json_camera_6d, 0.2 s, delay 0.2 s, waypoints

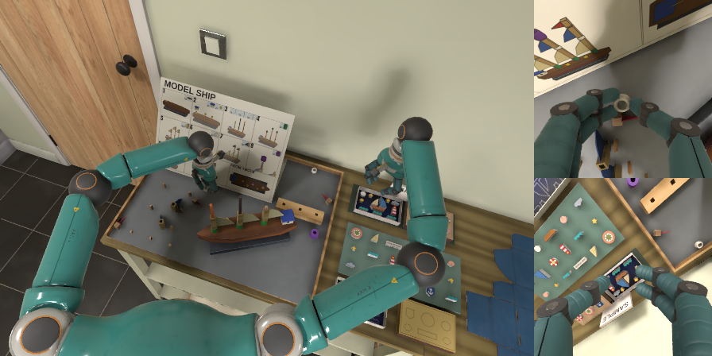R 326 20 971, -8 54 84, -57 -72 41, 29, tips 0 -24 145, 12 23 147, -12 23 147. L -204 31 1130, -8 54 84, 71 62 -33, 11, tips 0 16 145, 12 -12 146, -12 -13 146. Base. Camera 1839, 8 -55 -83
{"right": {"position": [0.326, 0.020, 0.971], "rotation": [-0.821, 0.441, -0.363, -0.566, -0.717, 0.407], "gripper": 0.029, "thumb": [0.000, -0.024, 0.145], "index": [0.012, 0.023, 0.147], "middle": [-0.012, 0.023, 0.147]}, "left": {"position": [-0.204, 0.031, 1.130], "rotation": [0.703, -0.565, 0.433, 0.707, 0.624, -0.334], "gripper": 0.011, "thumb": [0.000, 0.016, 0.145], "index": [0.012, -0.012, 0.146], "middle": [-0.012, -0.013, 0.146]}, "base": [0.000, 0.000, 0.000]}

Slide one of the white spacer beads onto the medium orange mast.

{"right": {"position": [0.326, 0.020, 0.971], "rotation": [-0.819, 0.444, -0.363, -0.568, -0.716, 0.406], "gripper": 0.029, "thumb": [0.000, -0.024, 0.145], "index": [0.012, 0.024, 0.147], "middle": [-0.012, 0.022, 0.147]}, "left": {"position": [-0.201, 0.006, 1.084], "rotation": [0.709, -0.558, 0.432, 0.701, 0.624, -0.345], "gripper": 0.000, "thumb": [0.000, 0.005, 0.141], "index": [0.012, -0.003, 0.144], "middle": [-0.012, -0.005, 0.143]}, "base": [0.000, 0.001, -0.001]}
